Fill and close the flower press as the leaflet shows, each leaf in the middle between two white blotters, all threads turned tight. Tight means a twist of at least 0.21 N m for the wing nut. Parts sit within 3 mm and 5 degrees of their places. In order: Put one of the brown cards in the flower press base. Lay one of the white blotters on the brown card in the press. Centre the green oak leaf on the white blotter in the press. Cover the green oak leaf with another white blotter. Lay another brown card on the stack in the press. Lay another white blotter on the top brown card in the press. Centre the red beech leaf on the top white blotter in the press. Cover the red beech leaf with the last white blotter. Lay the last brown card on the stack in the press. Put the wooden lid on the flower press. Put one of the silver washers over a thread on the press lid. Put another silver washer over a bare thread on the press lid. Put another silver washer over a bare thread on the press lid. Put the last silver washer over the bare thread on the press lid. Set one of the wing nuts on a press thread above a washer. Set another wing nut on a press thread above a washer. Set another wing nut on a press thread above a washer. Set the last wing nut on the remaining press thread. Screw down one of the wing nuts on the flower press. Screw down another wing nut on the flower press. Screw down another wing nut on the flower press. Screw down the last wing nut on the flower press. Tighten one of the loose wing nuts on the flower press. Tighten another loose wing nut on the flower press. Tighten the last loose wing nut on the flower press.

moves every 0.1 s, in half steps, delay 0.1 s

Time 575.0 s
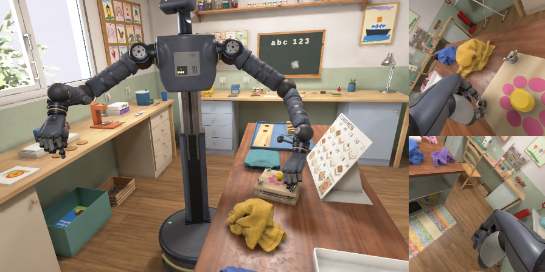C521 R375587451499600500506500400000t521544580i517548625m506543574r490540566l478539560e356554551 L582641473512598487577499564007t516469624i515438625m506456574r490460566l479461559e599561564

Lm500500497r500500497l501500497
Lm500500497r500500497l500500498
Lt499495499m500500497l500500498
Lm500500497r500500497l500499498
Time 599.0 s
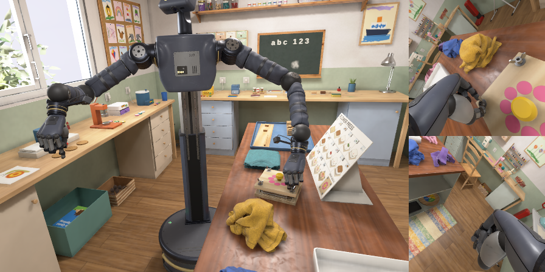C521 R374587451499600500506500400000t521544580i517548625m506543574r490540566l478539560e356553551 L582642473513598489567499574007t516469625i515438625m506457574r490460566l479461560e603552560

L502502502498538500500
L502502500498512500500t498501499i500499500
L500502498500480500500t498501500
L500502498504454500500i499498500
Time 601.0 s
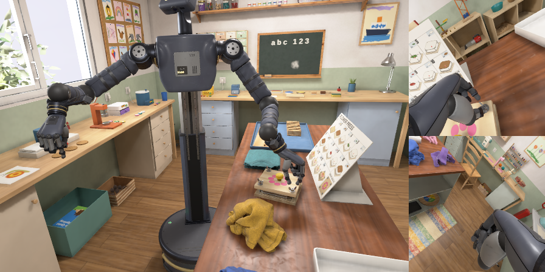C521 R375586451499600500506500400000t521544580i517548625m506543574r490540566l478539560e356554551 L583636473498598482401500510007t515469624i516438626m506457575r490460566l478461560e579580565

L494504499500386500500
L494504497504386500500
L494512495506404503500
L492530497504446502500
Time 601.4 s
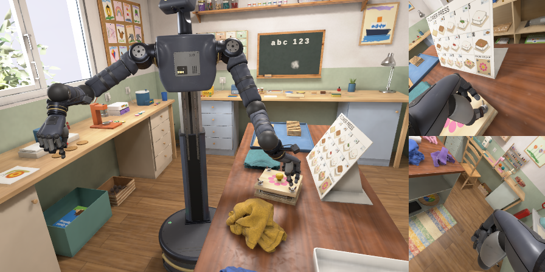C521 R374587451499600500506500400000t521544580i517548625m506543574r490540566l478539560e356553551 L583636473512598486425499434007t515469624i515438626m506457575r490460566l478461560e559581546

L498540502502500500500
L504528502498556498500e533530555
L506510503496594498500e567540599
L504502502500610500500e584528609
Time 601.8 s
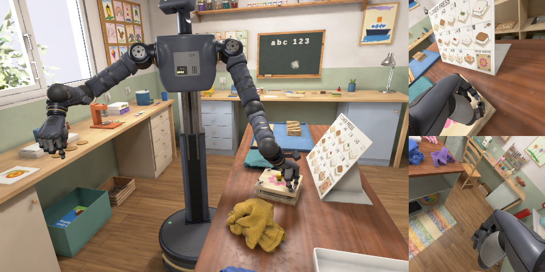C521 R374587450500600500506500400000t521544580i517548625m506543574r490540566l478539560e356554551 L583642473511598485417500444007t515469624i515437626m506457575r490460566l478461560e556580542

L504502498504614502500
L502504496508616501500
L502502496510614499500t498499500e598462564
L500502496513614495500i500501500
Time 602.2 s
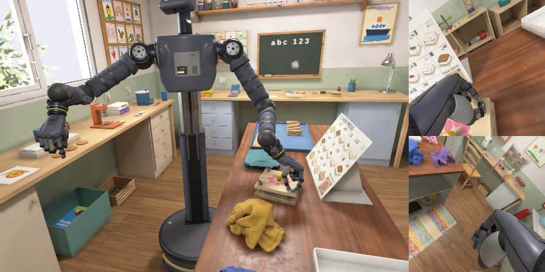C521 R375587451500600500506500400000t521544580i517548625m506543574r490540566l478539560e356554551 L583642473497599486403501524008t516469624i515437626m506457575r490460566l478461560e574582563

L501502494515614491500t498499500
L499502494513614487500i500502499
L499500494512612485500
L498502498508606485500e559430490
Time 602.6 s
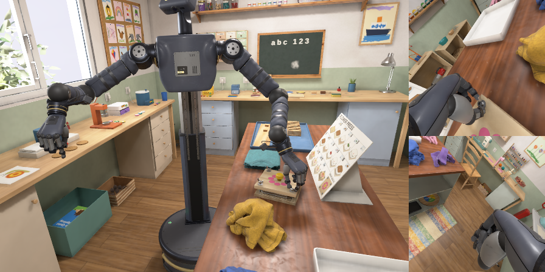C521 R375586451499600500506500400000t521544580i517548625m506543574r490540566l478539560e356554551 L582642473499600499452501588007t515469625i515437626m506457575r490460566l478461560e591571569

L498502498504600484500
L498500500499588488500
L498500500497576490500i500502500
L500500500497564492500
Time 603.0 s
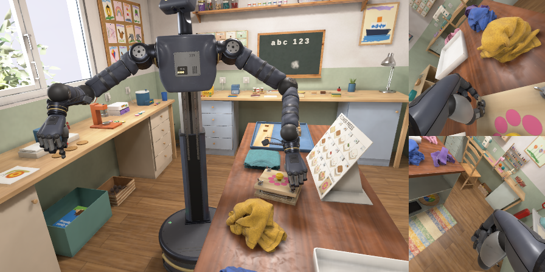C521 R375587451499600500506500400000t521544580i517548625m506543574r490540566l478539560e356554551 L582642473510599498520500598007t514469625i515437625m506456575r490460566l478461560e601558566

L502500500497554494500t501500500
L502502500498548496500
L502502500498546496500
L502502500498550498500e490518501
